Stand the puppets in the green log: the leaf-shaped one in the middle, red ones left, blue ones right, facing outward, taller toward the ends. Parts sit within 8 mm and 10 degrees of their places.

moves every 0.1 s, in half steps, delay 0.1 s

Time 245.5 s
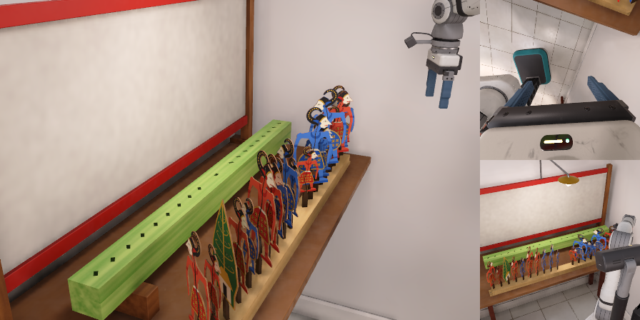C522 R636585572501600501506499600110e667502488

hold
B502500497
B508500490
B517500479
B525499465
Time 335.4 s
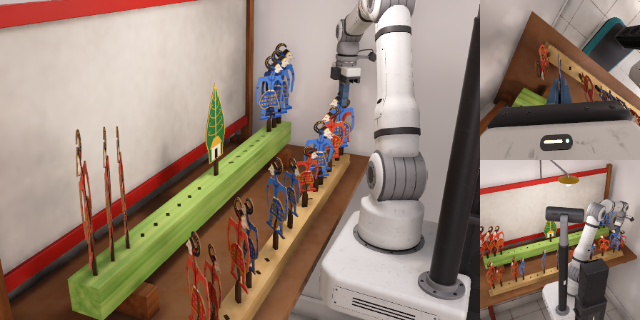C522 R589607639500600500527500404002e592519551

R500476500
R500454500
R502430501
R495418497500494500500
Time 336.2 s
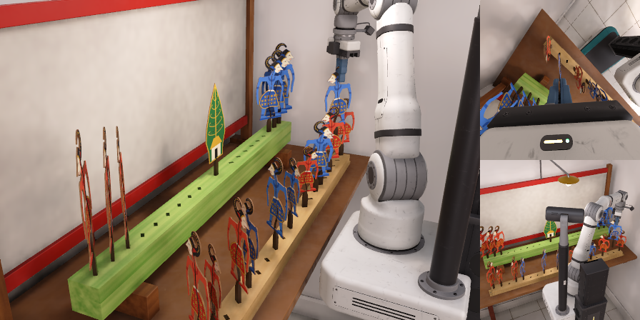C522 R585587637500600500541500409002e591517545

R437480475500428500500
R444484483500424500500
R451484492499424502500
R456486499499426502500
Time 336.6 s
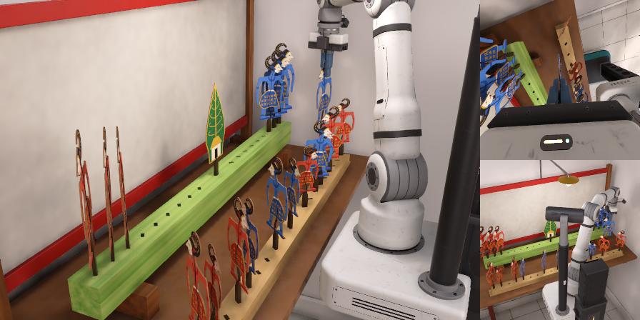C522 R572582632501600500581499441002e587516541

R459488503502426501500
R459486503502424501500
R460484501500424500500
R461486504500426500500
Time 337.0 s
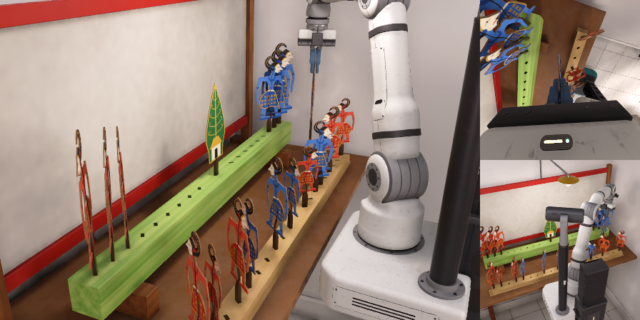C522 R562579632500600500600500499002e585516542

R461488504499426502500
R461486504499426502500
R461486504502426501500
R461488504502424501500
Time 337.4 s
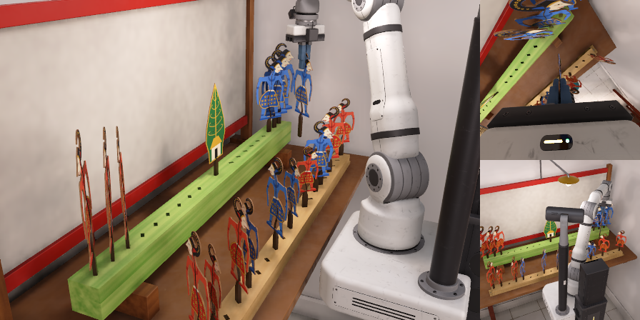C522 R554576633500600500586500551002e582517544

R461488504502424501500
R460488506500426500500
R460488506500426500500
R458490505500424500500
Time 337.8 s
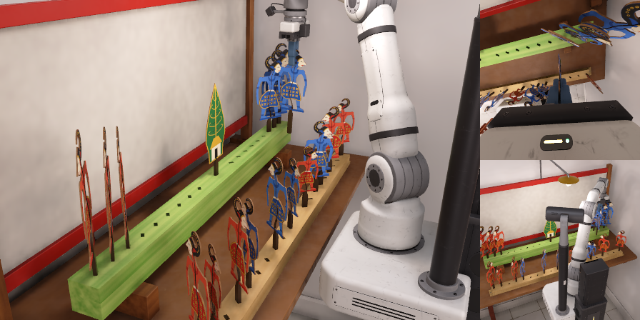C522 R545573634500600500547500588002e579519547

R458494505499424502500
R455498507501426503500
R453506511502426501500
R452508513502430501500
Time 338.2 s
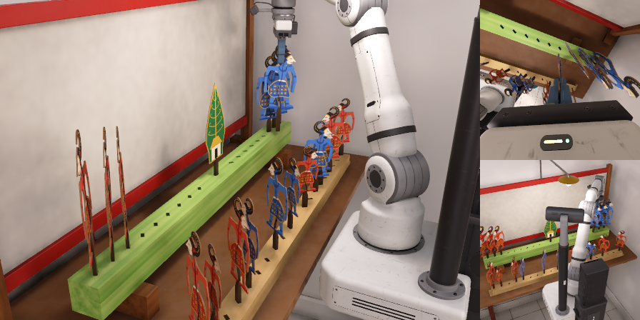C522 R536572636499600500493500600002e574521550

R456510515500436500500
R465508513500450500500
R476508509500466500500
R487504505500482500500
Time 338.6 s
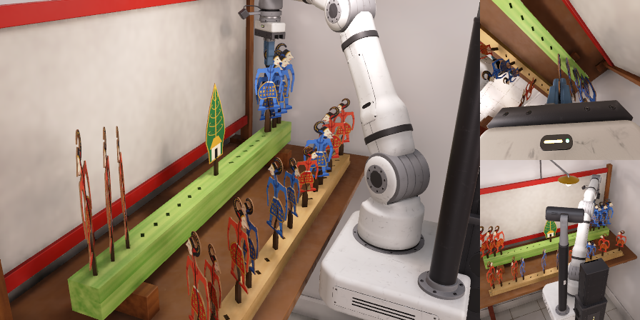C522 R527574639500600500453500588002e569525555

hold
hold
hold
hold
hold
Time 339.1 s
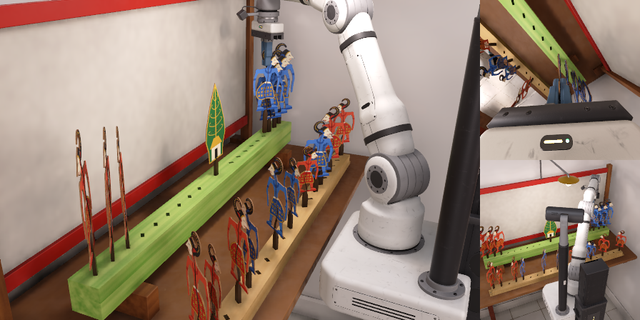C522 R526575639500600500449500586002e568526556

R498500495
R498500490
R497500488
R496502489
R497504492
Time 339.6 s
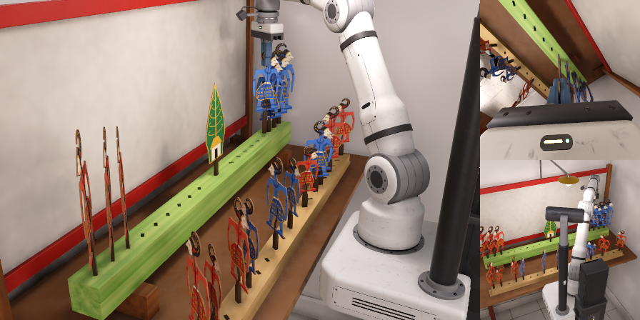C522 R526575637500600500449500586002e568525555

R498506495
R499508497
R498510499
R500512500
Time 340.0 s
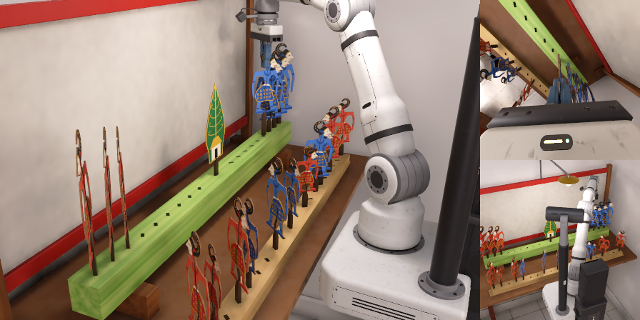C522 R525576636500600500449500586002e568525554

R500512500
R501510498
R501510498
R500510500
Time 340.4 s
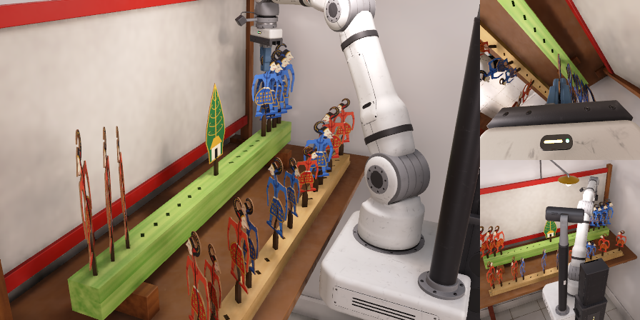C522 R525578636500600500449500586002e569525554

R500510500
R500512500
R500512500
R500512500
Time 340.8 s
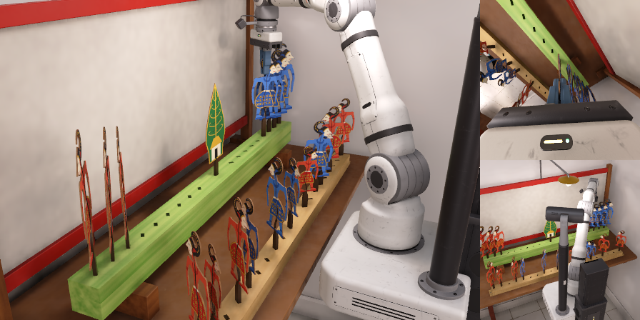C522 R525581636500600500449500586002e569524554

R500512500
R500510500
R500510500
R502508501
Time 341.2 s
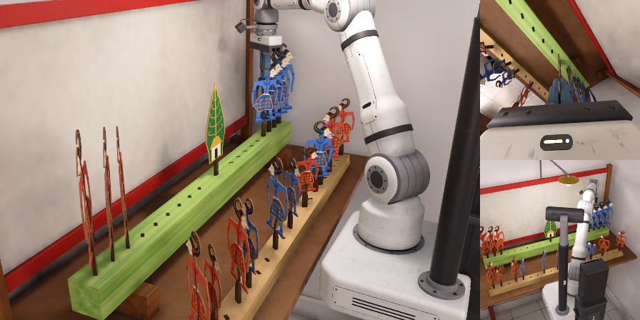C522 R525584636500600500449500586002e569524554

hold
hold
hold
R500502500500500500520
hold
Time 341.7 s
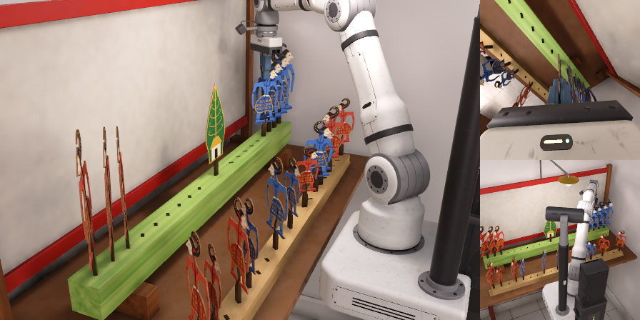C522 R525585636500600500449500586002e569525554

hold
R500500500
hold
hold
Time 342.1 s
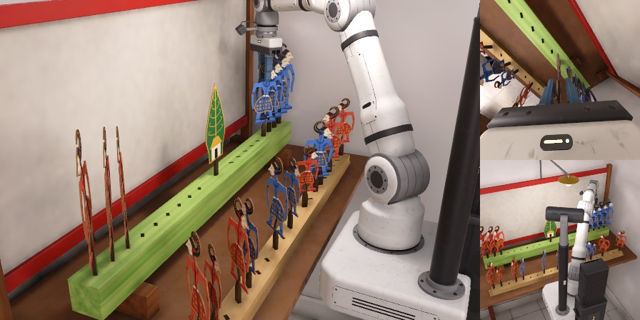C522 R525585636500600500449500586022e569525554

hold
hold
hold
R500484500
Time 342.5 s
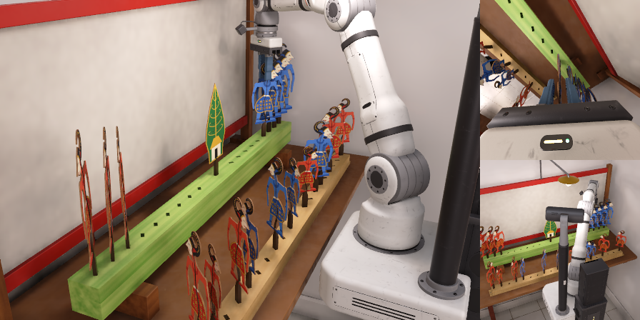C522 R525585636500600500449500586022e569525554

R500466500
R500446500
R495436497
R483436490
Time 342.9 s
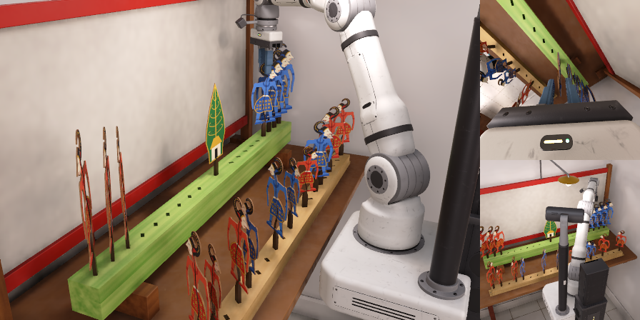C522 R525580636500600500449500586022e569525554

R472444476500504500500
R468456450500512500500
R472468423500518500500
R475484393500522500500
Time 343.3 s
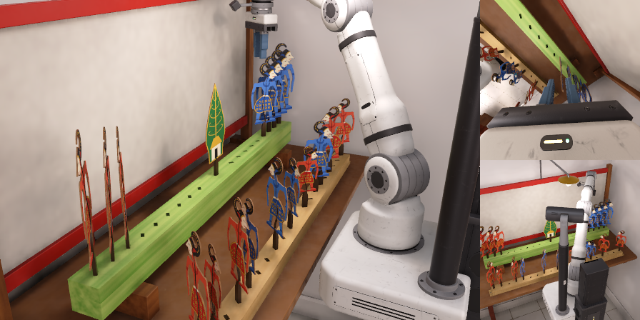C522 R521568633500600500451500587022e567524552

R476500376500526500500
R479510369500528500500
R481512370498528499500
R481514370498528499500
